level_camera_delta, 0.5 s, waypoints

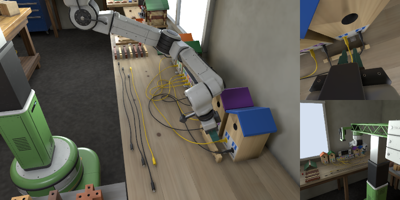R 262 629 600, 43 90 1, 3 0 -100, 20. Base. Camera 712, 0 60 80, 100 0 0

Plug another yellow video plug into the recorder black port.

R397483472500568500500 B500500500
